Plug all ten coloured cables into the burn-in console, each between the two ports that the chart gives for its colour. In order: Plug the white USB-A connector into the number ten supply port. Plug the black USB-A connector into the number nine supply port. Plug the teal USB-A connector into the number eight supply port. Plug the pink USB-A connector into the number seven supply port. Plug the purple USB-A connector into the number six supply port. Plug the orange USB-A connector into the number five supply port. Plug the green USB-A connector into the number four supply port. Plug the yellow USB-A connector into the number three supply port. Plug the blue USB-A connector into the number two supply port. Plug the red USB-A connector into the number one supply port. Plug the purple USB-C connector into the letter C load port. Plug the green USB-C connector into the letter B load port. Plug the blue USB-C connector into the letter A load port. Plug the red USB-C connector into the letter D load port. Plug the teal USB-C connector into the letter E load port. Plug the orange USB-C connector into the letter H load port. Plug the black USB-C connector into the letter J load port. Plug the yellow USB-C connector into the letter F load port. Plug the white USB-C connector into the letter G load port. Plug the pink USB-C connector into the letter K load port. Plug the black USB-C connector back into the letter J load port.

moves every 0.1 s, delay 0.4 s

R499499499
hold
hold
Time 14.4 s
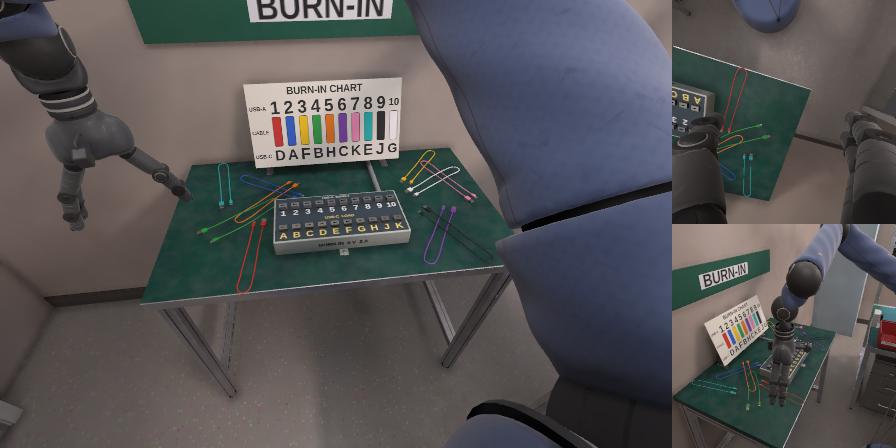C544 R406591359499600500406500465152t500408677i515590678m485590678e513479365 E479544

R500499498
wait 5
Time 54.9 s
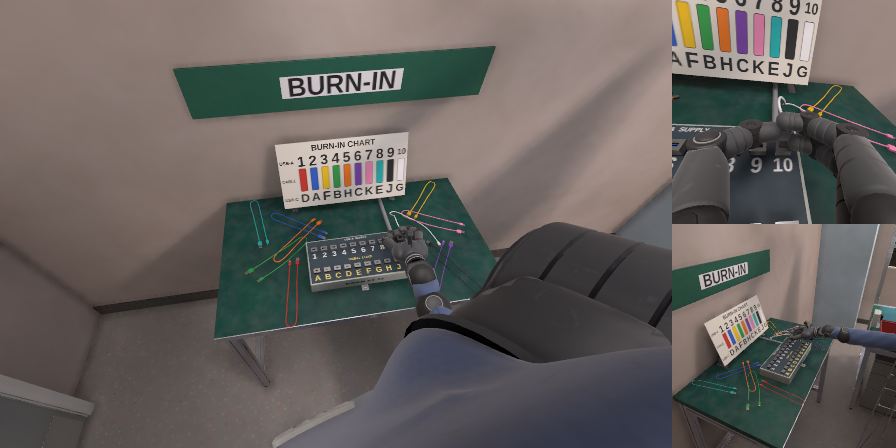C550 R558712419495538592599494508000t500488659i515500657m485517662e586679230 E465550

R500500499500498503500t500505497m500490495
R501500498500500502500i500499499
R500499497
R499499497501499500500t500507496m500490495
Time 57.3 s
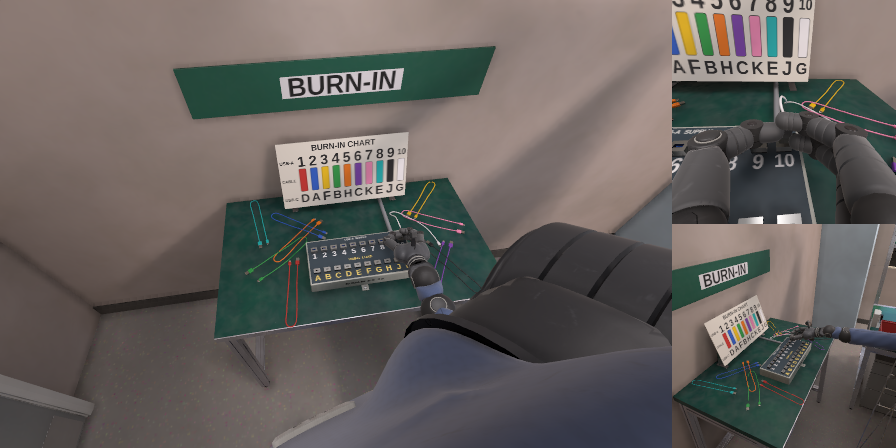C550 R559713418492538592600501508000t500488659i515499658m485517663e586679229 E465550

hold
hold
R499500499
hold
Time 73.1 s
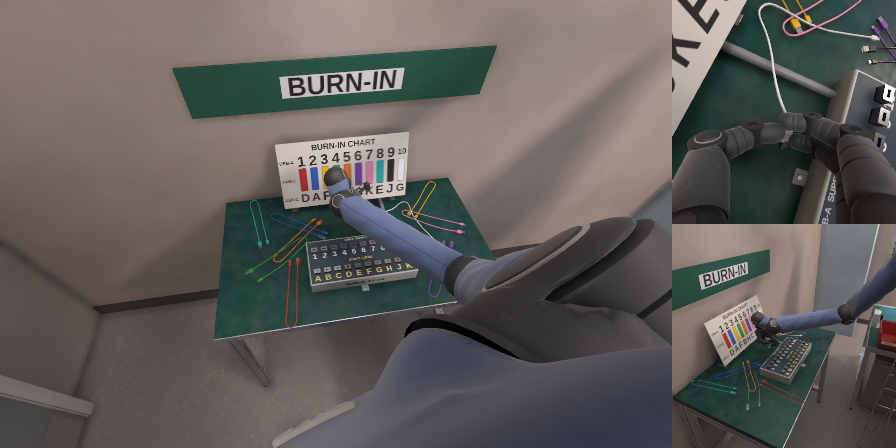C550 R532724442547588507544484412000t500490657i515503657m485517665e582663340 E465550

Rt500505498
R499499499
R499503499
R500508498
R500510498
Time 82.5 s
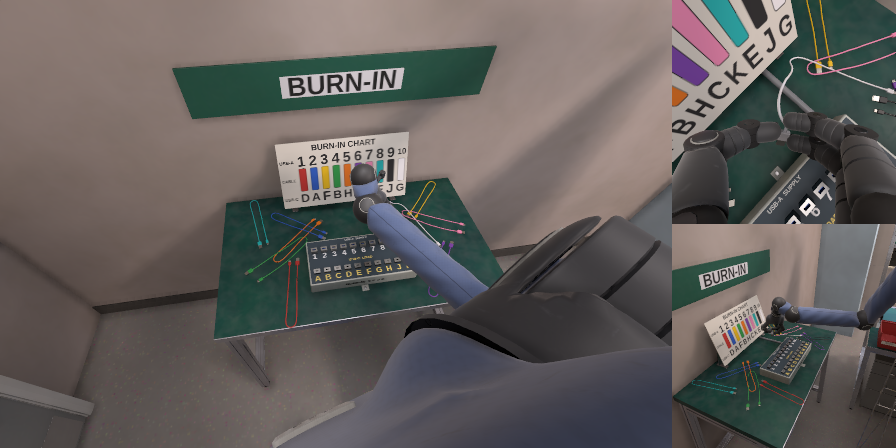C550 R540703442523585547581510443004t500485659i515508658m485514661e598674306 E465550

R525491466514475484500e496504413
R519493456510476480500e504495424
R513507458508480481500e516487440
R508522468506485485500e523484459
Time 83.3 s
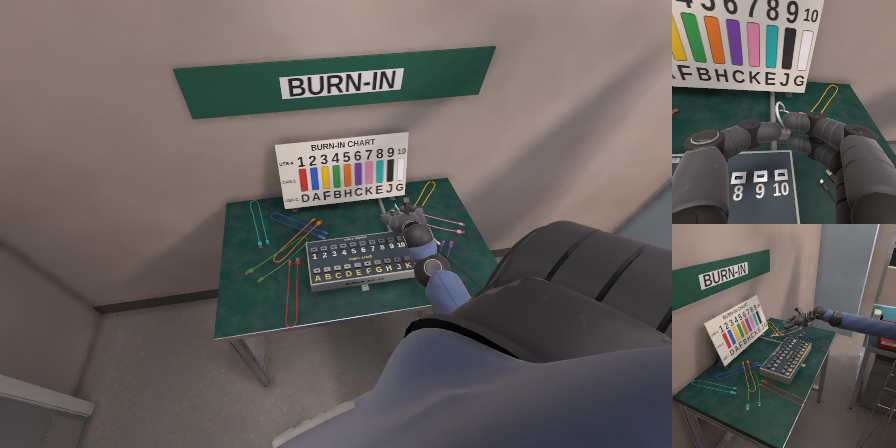C550 R557699424500554584598485510004t500485659i515508658m485515662e604676245 E465550

R499504498
hold
hold
hold
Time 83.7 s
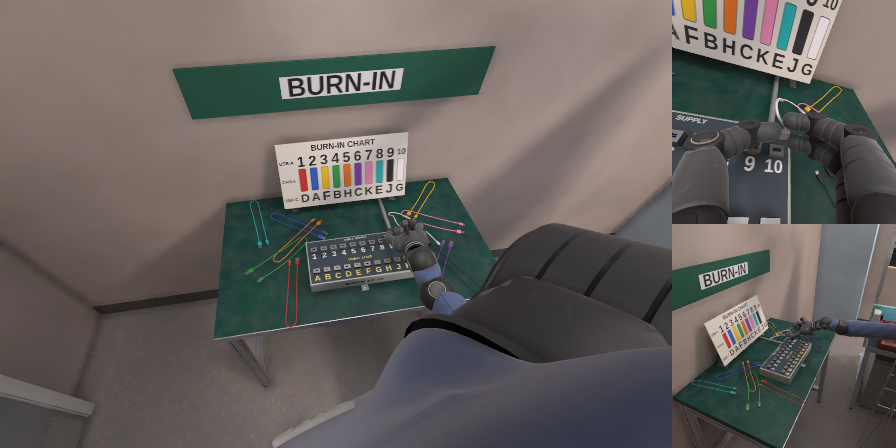C550 R558710420498550586596478516004t500485659i515508658m485515662e605674241 E465550

hold
hold
R498499500
hold
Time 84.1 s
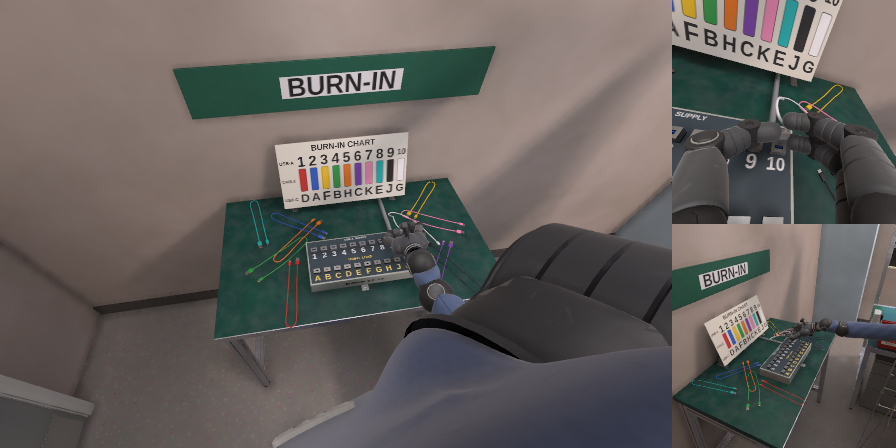C550 R558711420498550586596478516004t500485659i515508658m485515662e605674241 E465550

hold
hold
hold
hold
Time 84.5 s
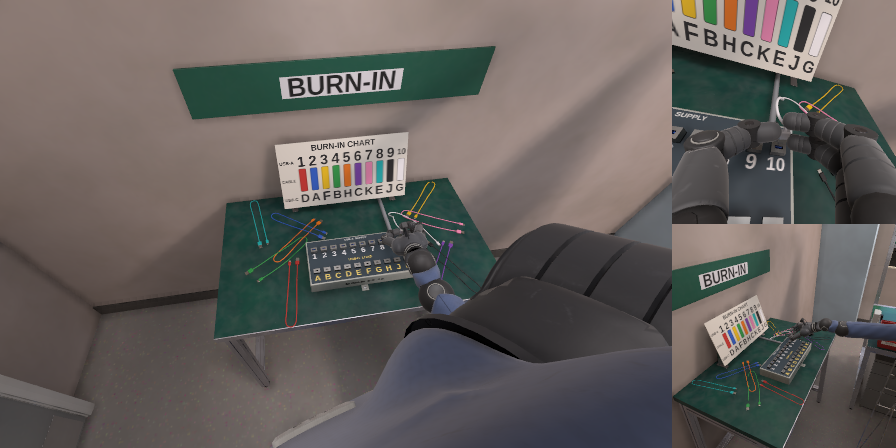C550 R558711420498550586596478516004t500485659i515508658m485515662e604675241 E465550

hold
hold
hold
R500499498499502500500
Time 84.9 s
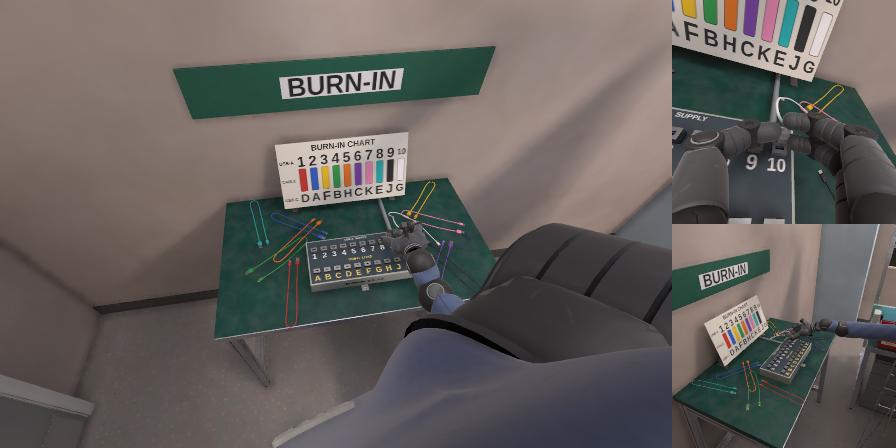C550 R558711420498550586596478516004t500485659i515508658m485515662e604675241 E465550

R501500496499505501500
R500500496499507502500
R500500496498507501500
R500501497
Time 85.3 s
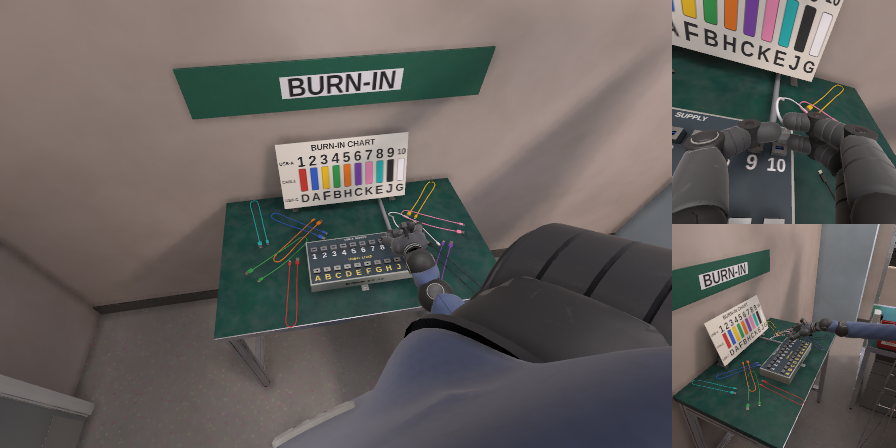C550 R558711420498550586596478515004t500485659i515508658m485515662e604675241 E465550

R500502499
R501501500
R501500500
hold
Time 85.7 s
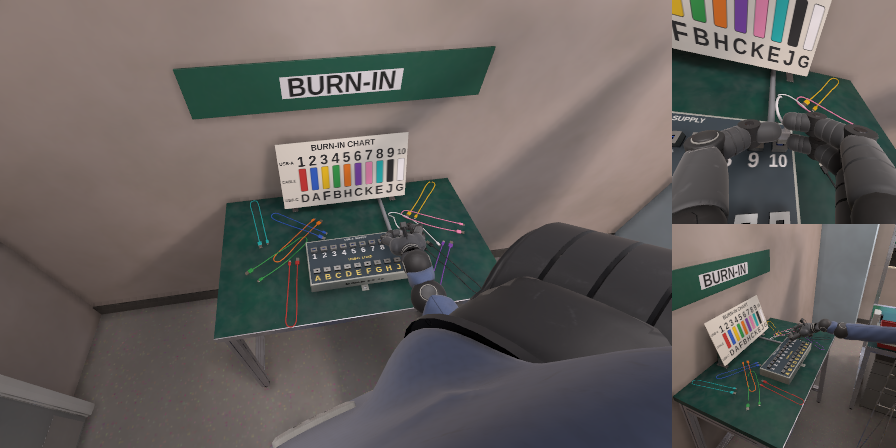C550 R558711419504553585598480508004t500485659i515508658m485515662e597678239 E465550

hold
hold
hold
R498499499
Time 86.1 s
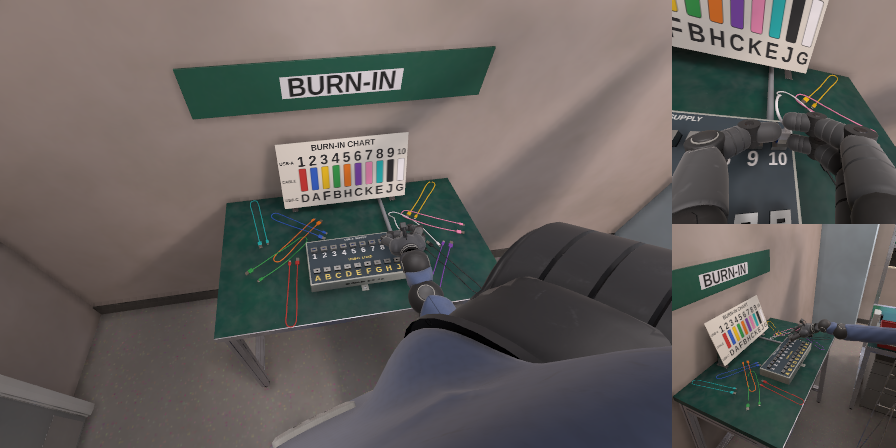C550 R559712419505553585598480507003t500485659i515508658m485515662e597678240 E465550

R497499499501501501500
R497499500
R497499500
R498500499501499501500
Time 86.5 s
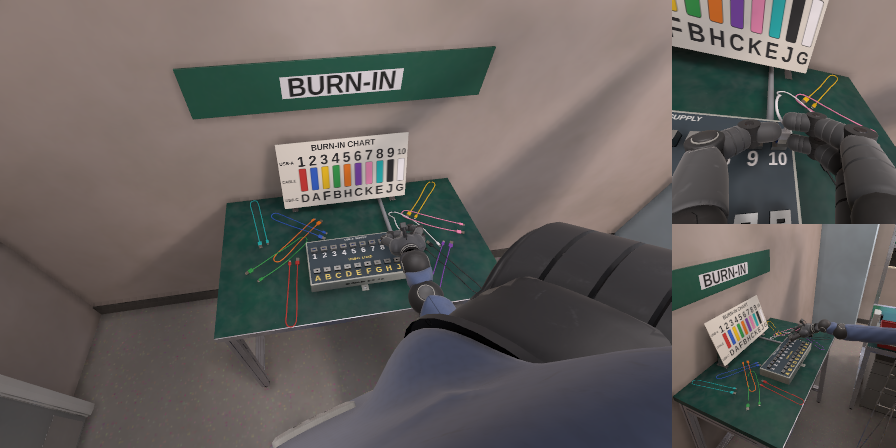C550 R559712419505553585598479507003t500485659i515508658m485515662e597678240 E465550

R500500498504497502500
R501500497506499504500
R501500497507504504500
R501500496507504504500
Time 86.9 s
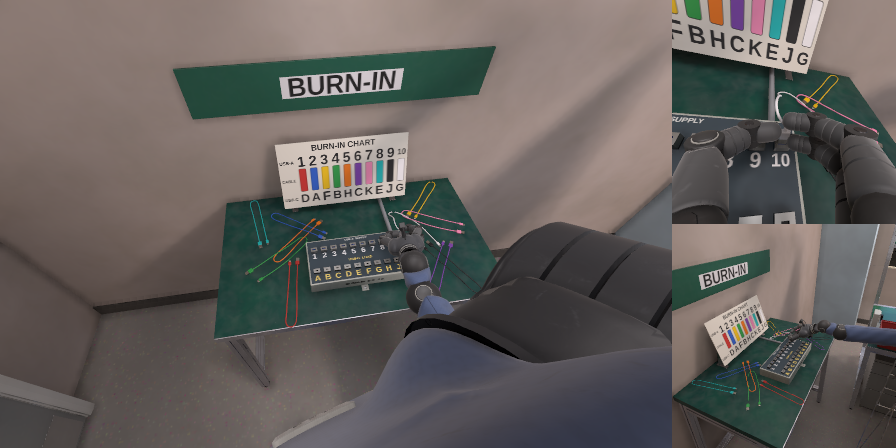C550 R558713419505552585598481506003t500485659i515508658m485515662e596678239 E465550

R501500496507500503500
R501500497505498502500
R501500498502500501500
R500500499
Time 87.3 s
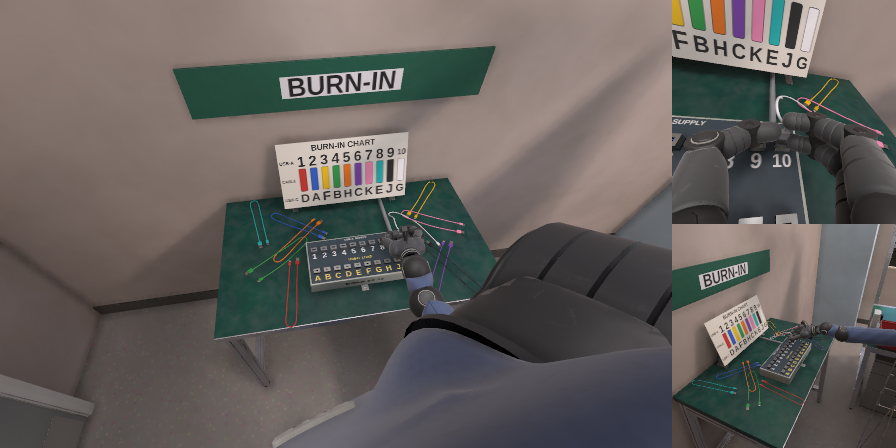C550 R558713419504545589599485503003t500485659i515508658m485515662e593678235 E465550

hold
hold
R500500499500499500500
hold
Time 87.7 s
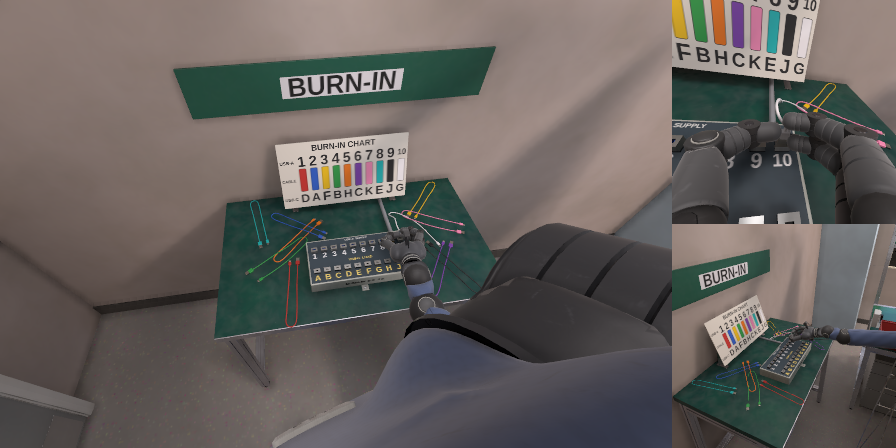C550 R558713418502540592599488503003t500485659i515508658m485515662e594678233 E465550

hold
hold
R500499500496498502500
R500498502493497504500
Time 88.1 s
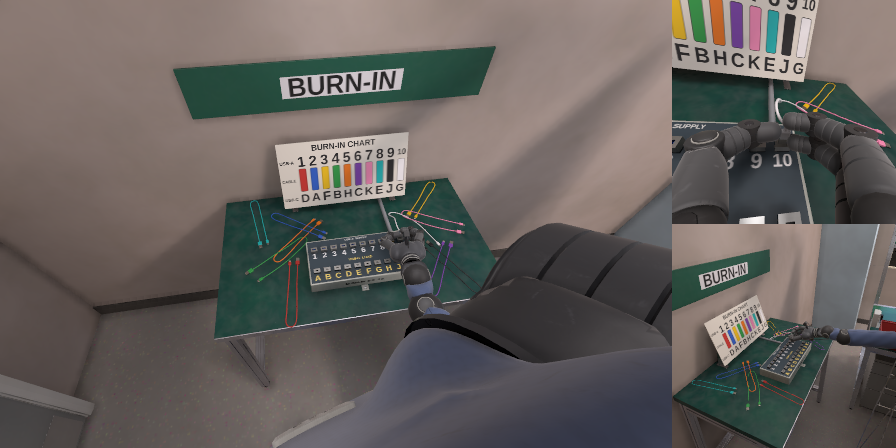C550 R559713418501540592599488504003t500485659i515508658m485515662e595677233 E465550

R501498503492498504500
R501498502492499503500
R500498500495499502500
hold
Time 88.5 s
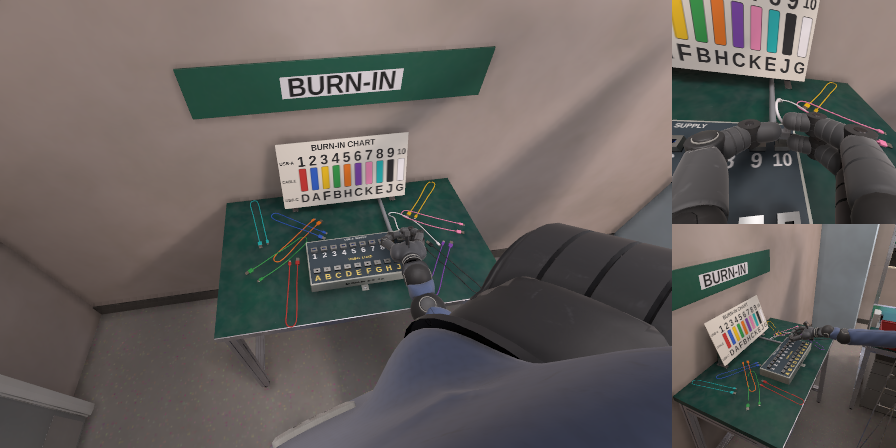C550 R559713418499543590599490506003t500485659i515508658m485515662e598676235 E465550

hold
hold
hold
R500499501
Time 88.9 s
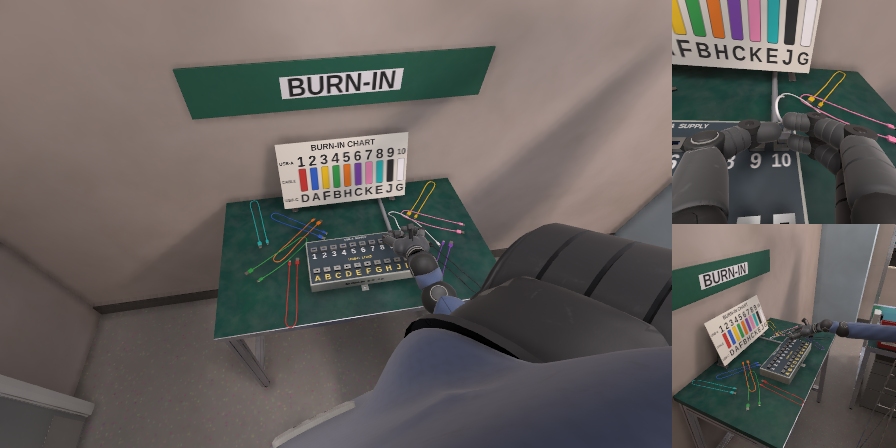C550 R559713419496551586600495508003t500485659i515507658m485515662e601675238 E465550

R501498501499500500500
R501498501
R501499500500500500500
R500500499503499499500
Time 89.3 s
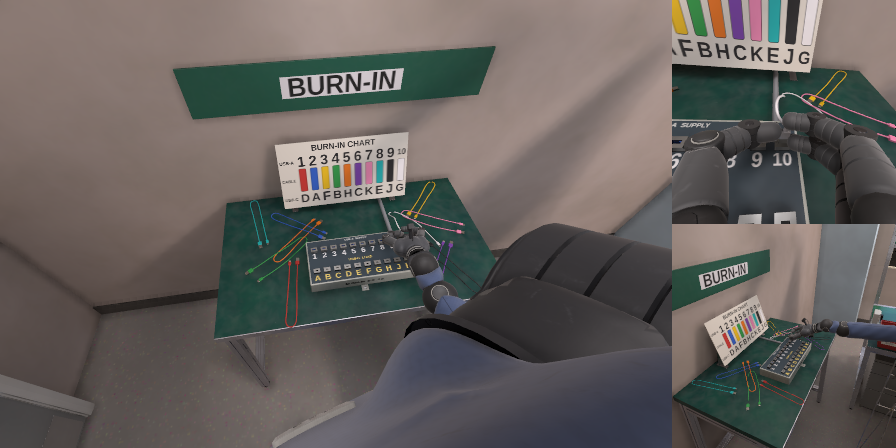C550 R559713419496551586600495508003t500485659i515507658m485515662e602675238 E465550

R499501498505498498500
R498500497506501497500
R498500497507504497500
R498500497506501497500
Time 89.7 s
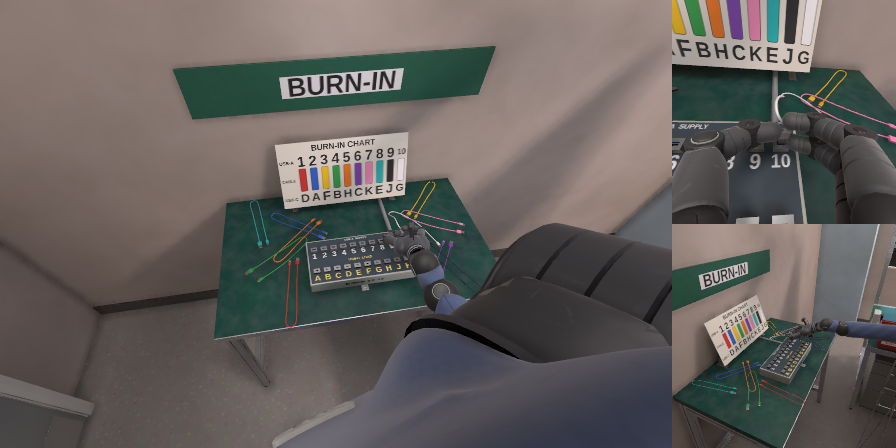C550 R560713419495550586599495509003t500485659i515507658m485515662e602675238 E465550

R499500497505497497500
R500500497503498498500
R499500498501501500500
hold
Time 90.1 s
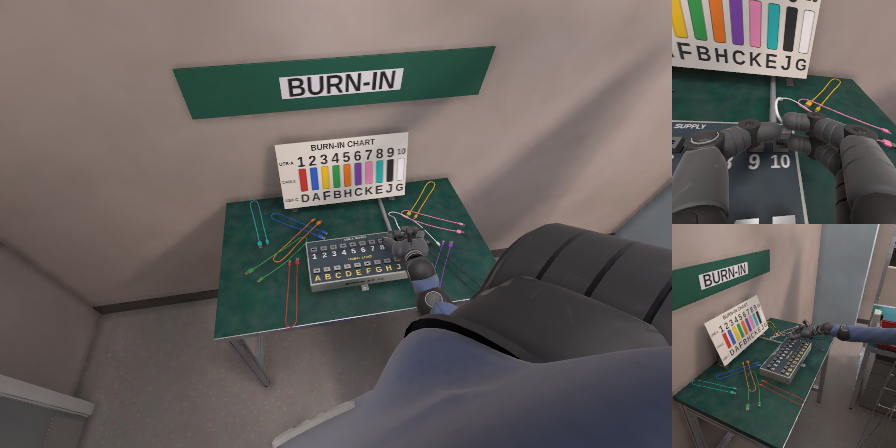C550 R559713419498543590599490507003t500485659i515507658m485515662e598676235 E465550

hold
R499499499
hold
hold
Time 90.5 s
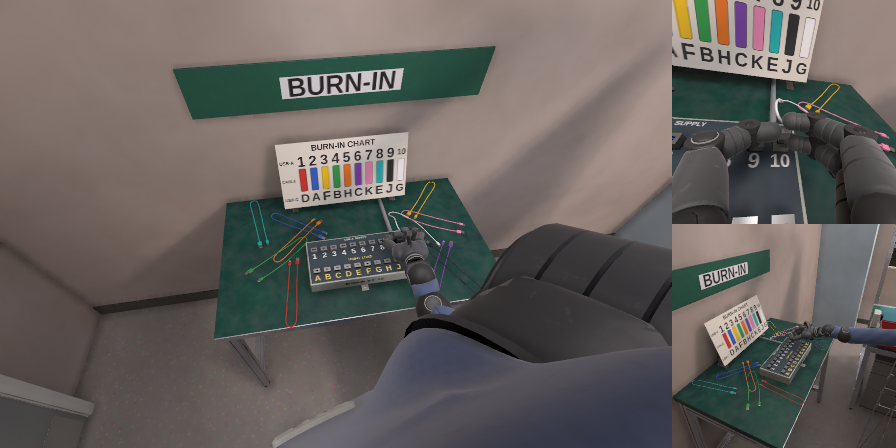C550 R559713418498541591599488507003t500485659i515507658m485515662e597676234 E465550

R498499499501501497500
R497499498502502494500
R496499498503502492500
R496499499502502490500
R498499499501502492500
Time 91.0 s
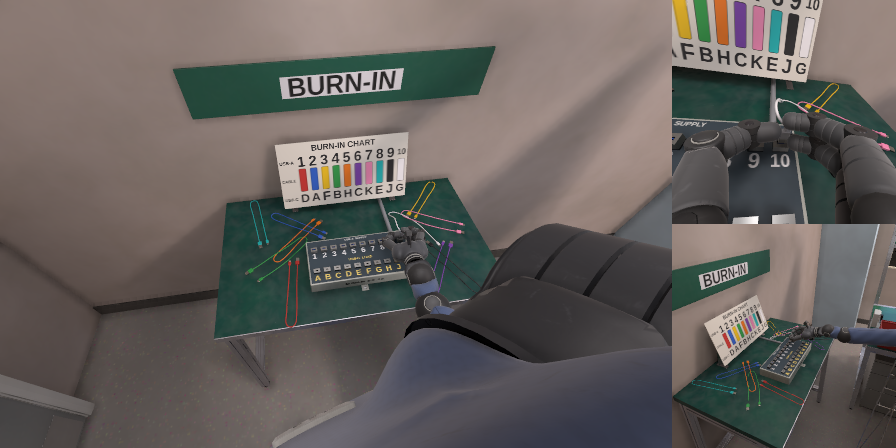C550 R559713418499540592599487507003t500485659i515507658m485515662e596676234 E465550

hold
hold
R500499499
R500499498
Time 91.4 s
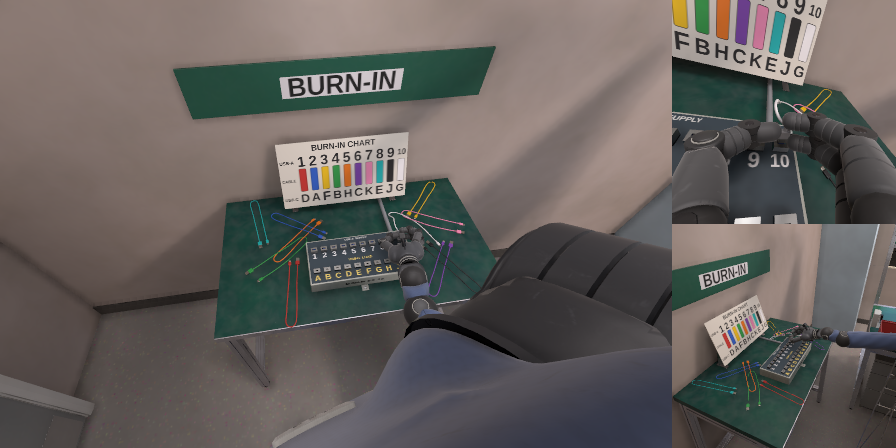C550 R558713418506537593597475504003t500485659i515507658m485515662e591679233 E465550

R499499498
hold
hold
R500500499
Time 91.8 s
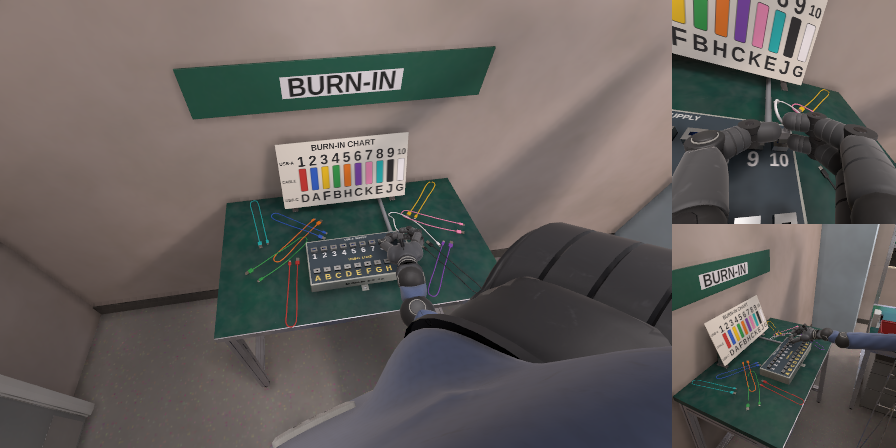C550 R558713418507537593597474504003t500485659i515507658m485515662e590679233 E465550

hold
hold
hold
hold
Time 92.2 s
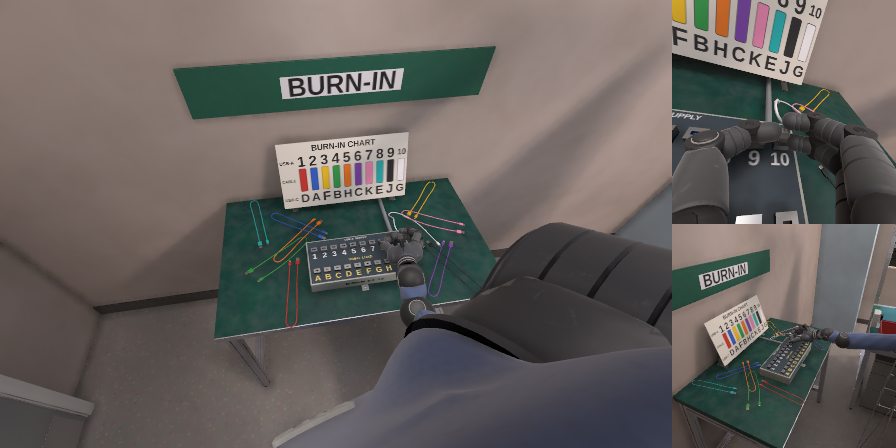C550 R558713418507537593597474504003t500485659i515507658m485515662e590679233 E465550

R501498501497500502500
R502498502493500504500
R502498502491500505500
R502498502491500505500
R502499501494502505500
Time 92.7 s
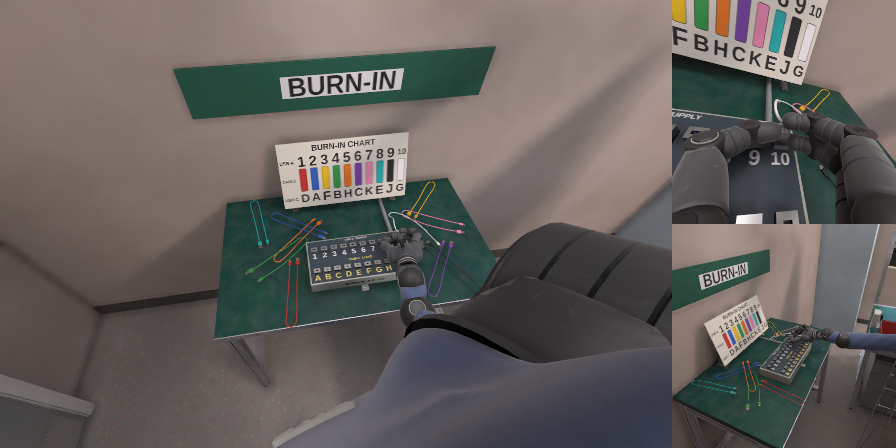C550 R558713418506538592597475504003t500485659i515507658m485515662e591679233 E465550

R501500500498503505500
R501500500499500505500
R501500500499498504500
R501501499500499502500
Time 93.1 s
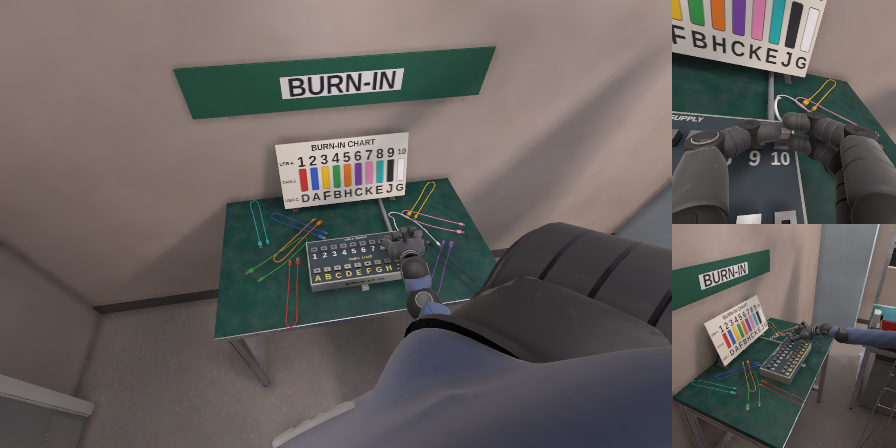C550 R559713419504549587598483506003t500485659i515507658m485515662e593679237 E465550

R500502499500502500500
R500502499500501500500
hold
R500501499500499500500
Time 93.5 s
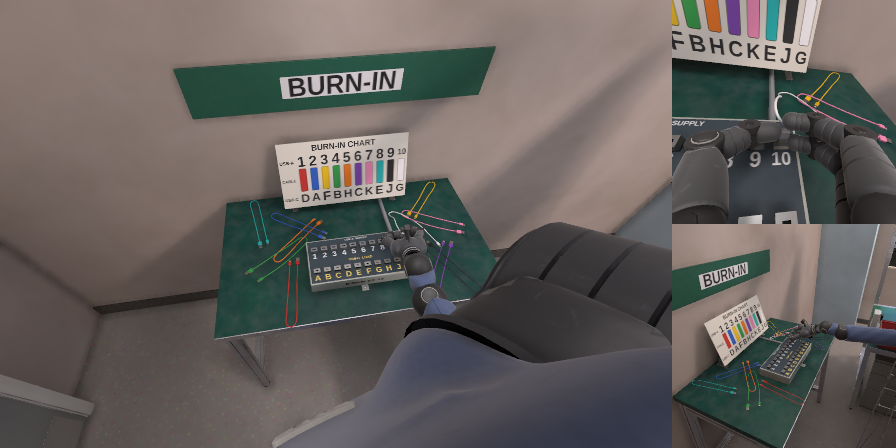C550 R559714419501550586599489505003t500486659i515507658m485515662e595678237 E465550

hold
hold
hold
R500501499500499499500
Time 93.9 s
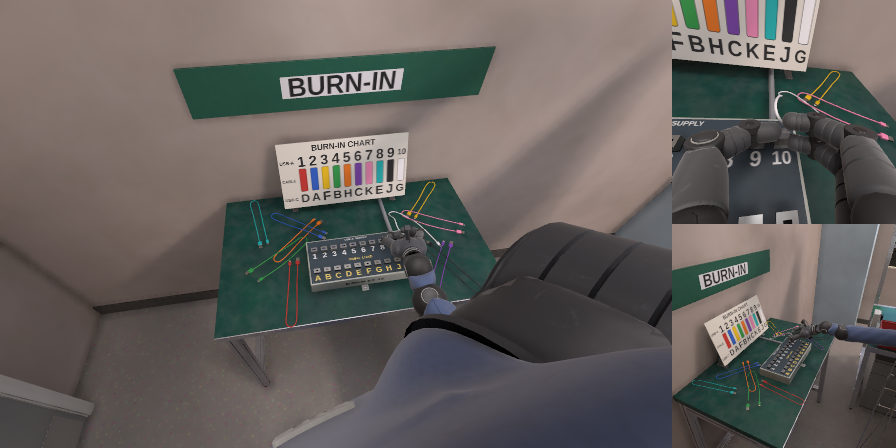C550 R559714419502550586599490504003t500485659i515507658m485515662e594678237 E465550

R499502499500498499500
R499503499500500500500
R499504499500503500500
R499504499500502500500
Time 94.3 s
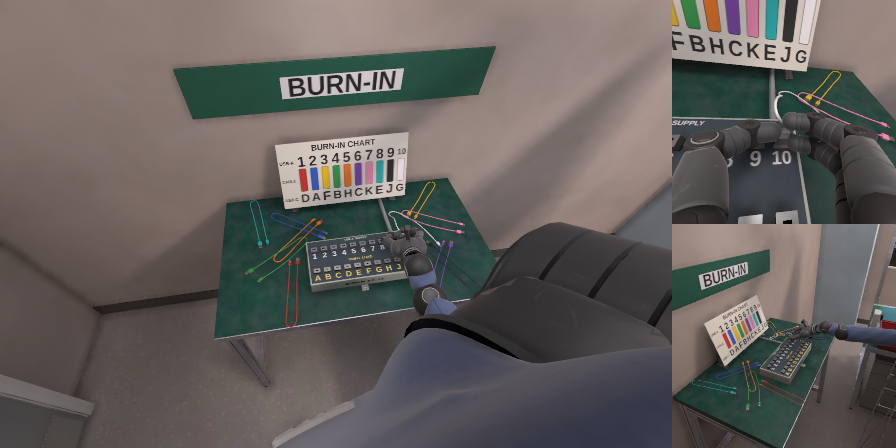C550 R559714419501550586599489505003t500485659i515507658m485515662e594678237 E465550

R499505499500499499500
hold
hold
hold
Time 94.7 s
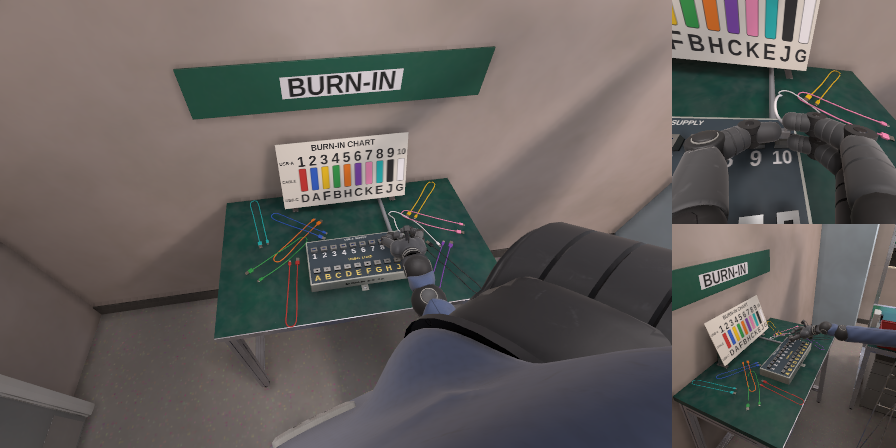C550 R559715419502550586599489504003t500486659i515507657m485515662e593679237 E465550

R500500500t500513493i500495498m500485492
R500499500t500514492i500494498
R500498500t500509494i500498499m500489493
Rt500501498i500506502m500497496
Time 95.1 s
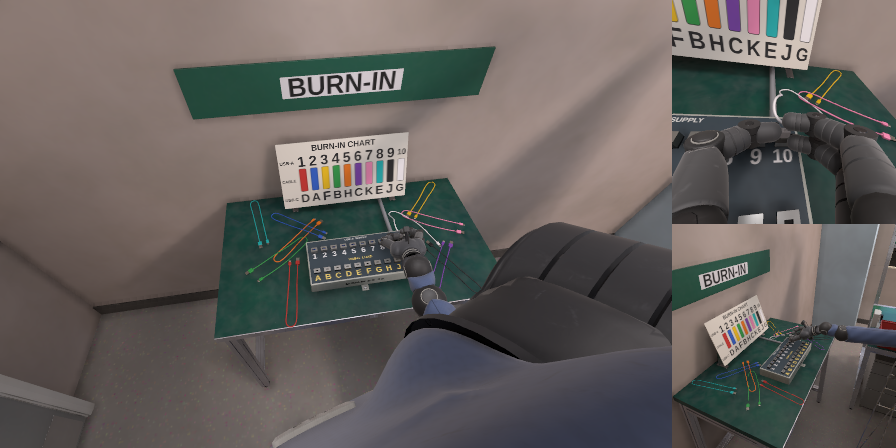C550 R559715419501550586599489505003t500486658i515507657m485515662e594678237 E465550

Rt500495500i500511503m500503498
Rt500494501i500512503m500504498
Rt500494501i500510503
Rt500497500i500504501
hold
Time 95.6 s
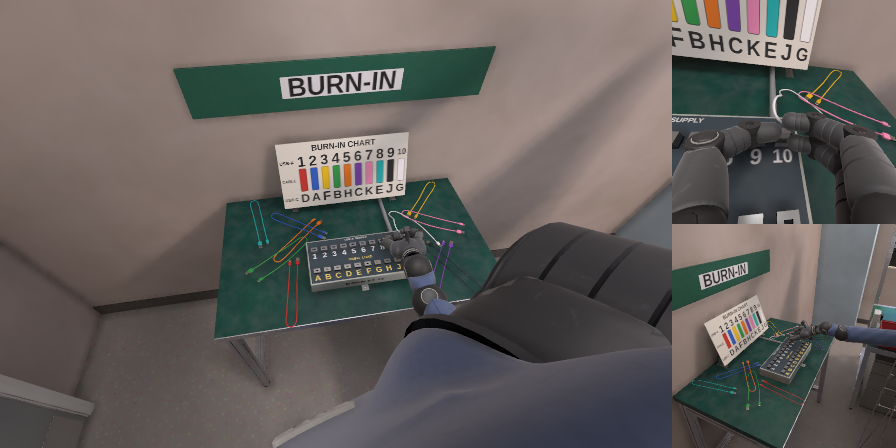C550 R559715419501551586599489505004t500485658i515509657m485515661e594678236 E465550

R499498499t500501500
R500494498
R501489496501500501500e507497498
R501483496507499502500i500499500e507496491
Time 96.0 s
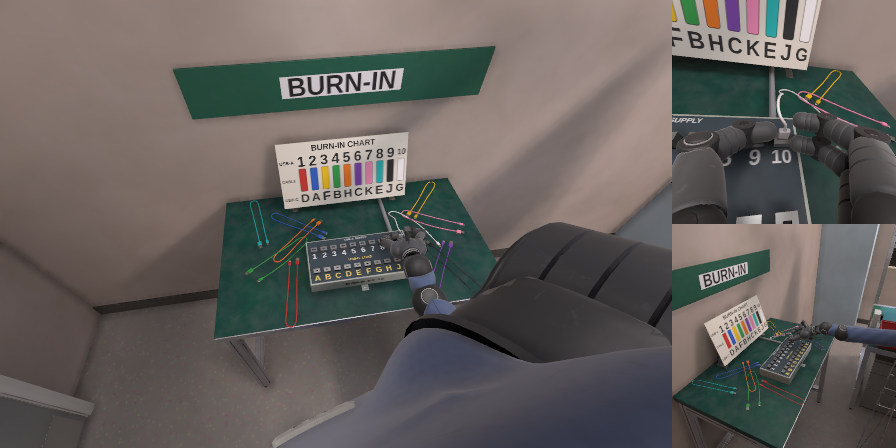C550 R559715419501550586599489505017t500479659i515519660m485519660e593678236 E465550

R500481497514499502500e502495485
R498487498515499502500e497497487
R495495501513499502500
R494500503508499501500
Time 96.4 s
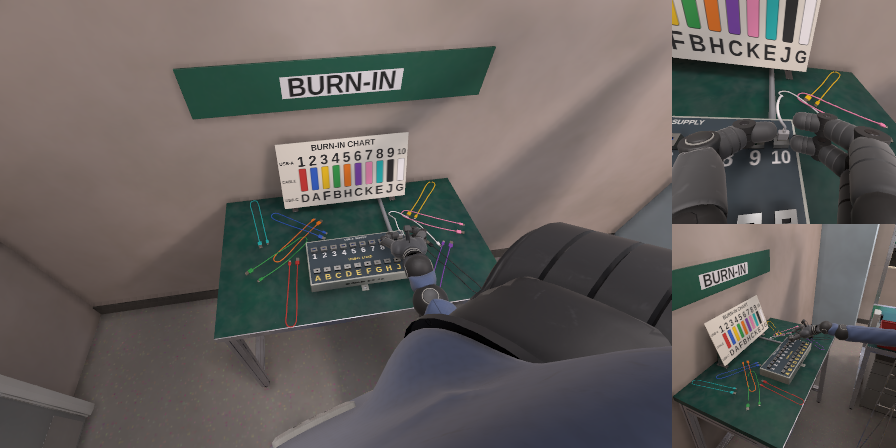C550 R559712418501549587599490505016t500480659i515519660m485519660e595677234 E465550

R495500504
R497499503
R498499501
hold
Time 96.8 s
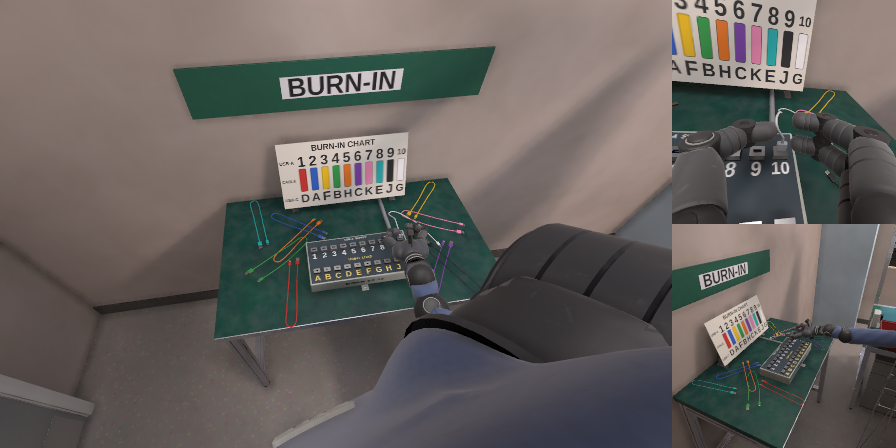C550 R558708419498532595600492505016t500480659i515518660m485519660e593677231 E465550

hold
hold
hold
R500500499
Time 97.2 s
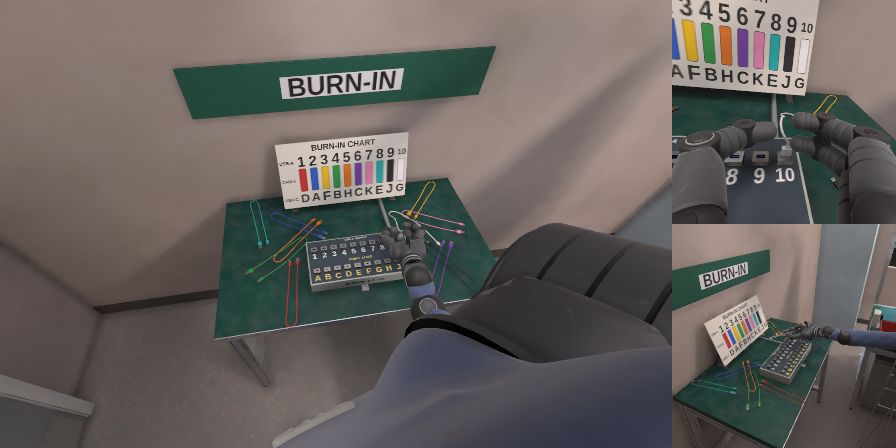C550 R557708420498531595600492505016t500480659i515518660m485519660e592678232 E465550

R499502499
R498504498
R498504498
R499503499
hold
R499502499
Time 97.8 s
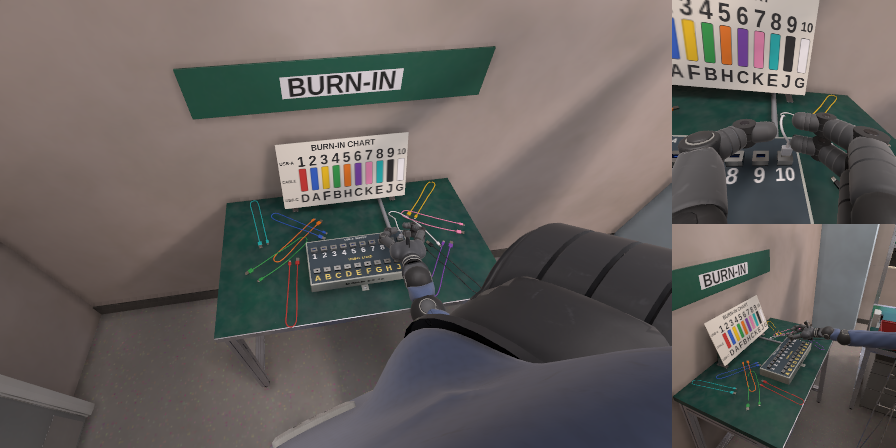C550 R557709420498531595600492505016t500480659i515518660m485519660e592678232 E465550

Rm500500501
R499503498
R500503499m500499501
R500504499
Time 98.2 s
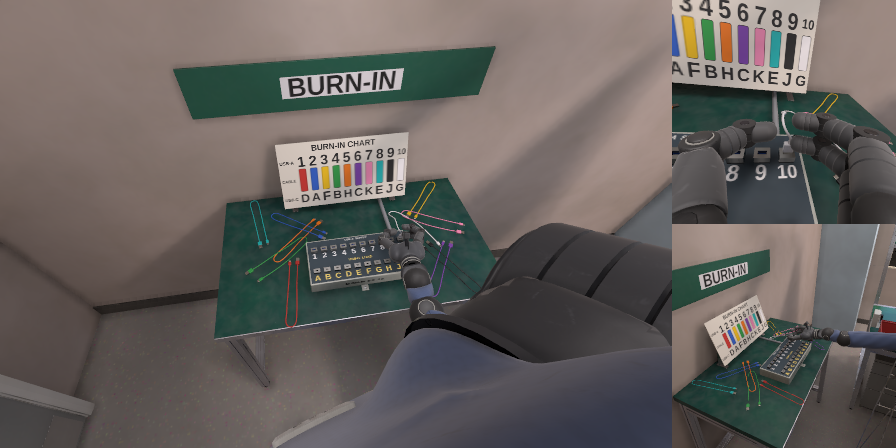C550 R557710420498531595600491505016t500480659i515518660m485519659e591678232 E465550

R499504499
hold
R499502499
R500500499
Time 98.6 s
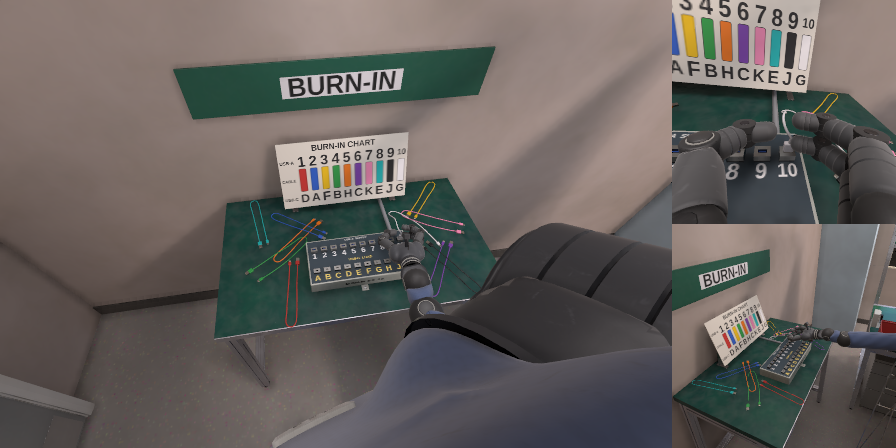C550 R557711420498530595599491505016t500480659i515518660m485519660e591678232 E465550

R501498500
R501496500
R502494500
hold
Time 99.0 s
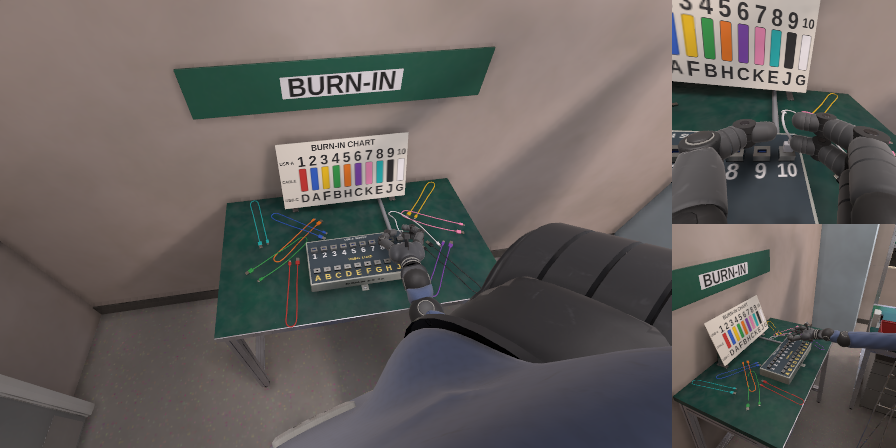C550 R557711420498531595599491505016t500480659i515518660m485518660e591678232 E465550

R500497499
hold
hold
R499494495t500498500i500502500m500503500
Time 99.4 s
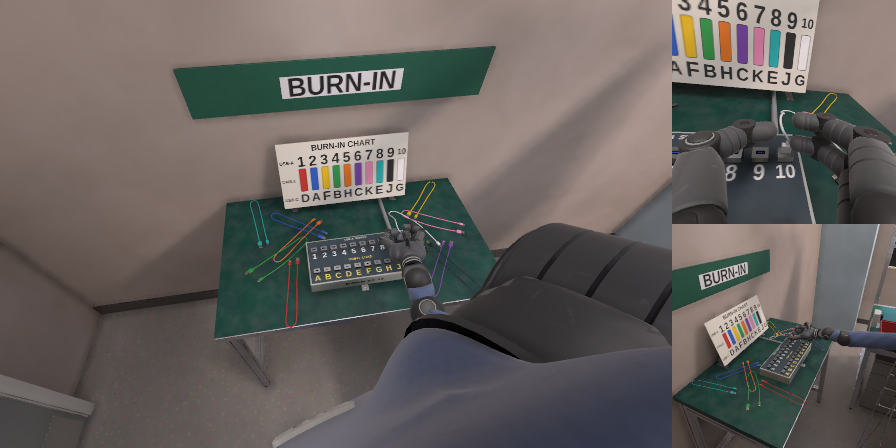C550 R558710420498531595600491505016t500480659i515518660m485518660e592678231 E465550

R500489490500500498500
R500482485497498487500
R499475482495496475500e516493496
R499473481494494468500e518493499
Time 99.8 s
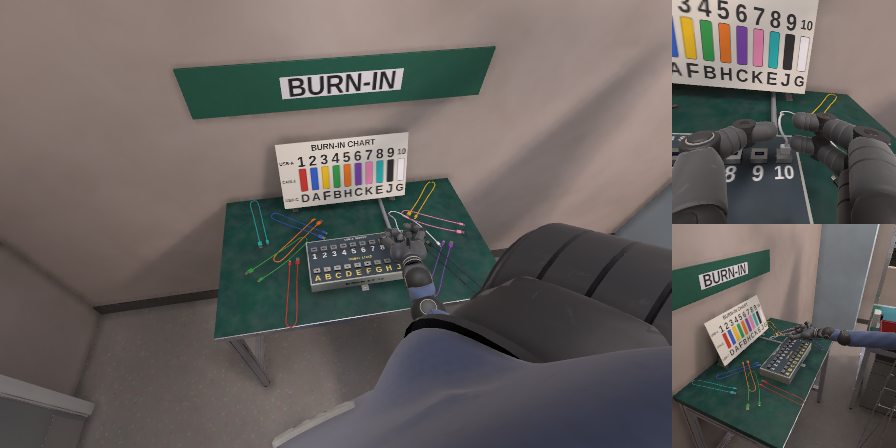C550 R558709419498531595600492505016t500480659i515519660m485518660e592678231 E465550

R499474483493492464500e513495502
R501475486492491463500e510497506
R503476489491491464500
R505478492491490465500
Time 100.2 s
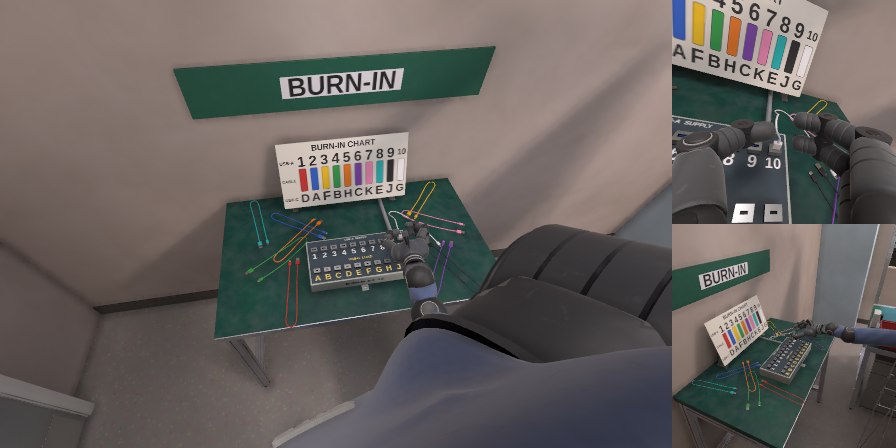C550 R558700412503536593592462512020t500478659i515520660m485521660e597675228 E465550

R508479496491489466500
R510480498490488466500
R511482501489488466500e510502525
R512483504489488466500e511502529
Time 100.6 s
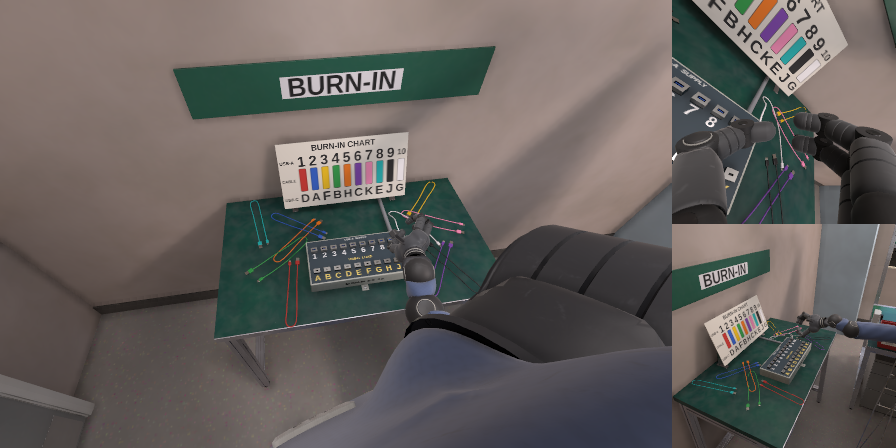C550 R560690407511544589557424530020t500478659i515520660m485521660e601674231 E465550

R513485506488487467500e510501531
R514487506487486469500e513499532
R515489507486485469500e516497535
R517491507485485470500e519494539
